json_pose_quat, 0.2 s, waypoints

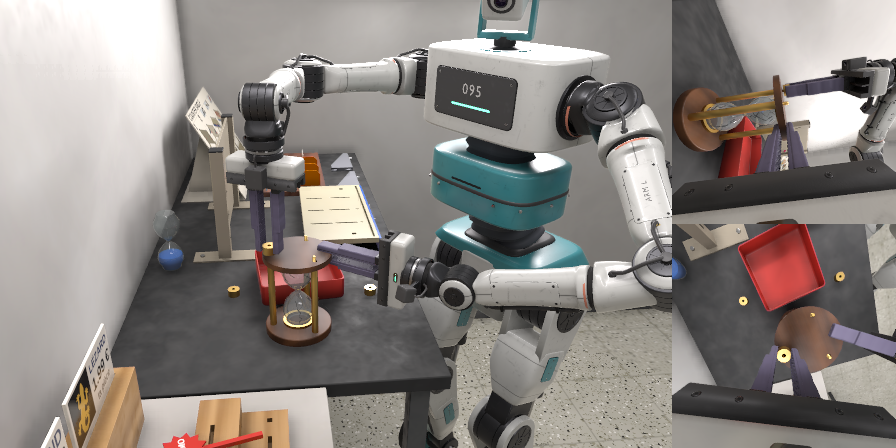R 566 -67 187, 0 0 -100, -58 81 0, 23. L 471 -25 162, 45 -89 0, 0 0 100, 10. Base. Camera 977 748 645, -51 -75 -42, -83 56 0
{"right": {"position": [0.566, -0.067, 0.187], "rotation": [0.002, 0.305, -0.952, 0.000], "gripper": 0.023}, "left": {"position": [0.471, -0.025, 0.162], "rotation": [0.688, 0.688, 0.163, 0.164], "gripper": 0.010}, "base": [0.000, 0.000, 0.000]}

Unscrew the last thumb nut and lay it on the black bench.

{"right": {"position": [0.566, -0.067, 0.190], "rotation": [0.002, 0.304, -0.953, 0.000], "gripper": 0.000}, "left": {"position": [0.471, -0.024, 0.162], "rotation": [0.689, 0.687, 0.164, 0.165], "gripper": 0.001}}
